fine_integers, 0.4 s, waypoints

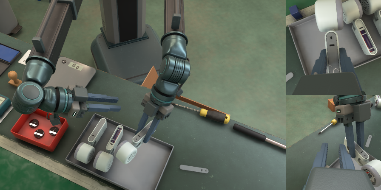R 777 -319 945, 7 87 -48, 100 -8 1, 20. L 858 -262 856, 24 -45 -86, -89 -46 -1, 22. Camera 1214 -408 1644, -52 21 -83, 35 94 2
77658,-31876,94492,-16380,-15248,-9760,2013,85771,-26236,85603,23824,-14590,6684,2152

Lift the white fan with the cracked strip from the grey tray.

77656,-31418,94259,-16462,-15296,-9642,2013,81806,-27267,85844,21094,-17316,6051,1
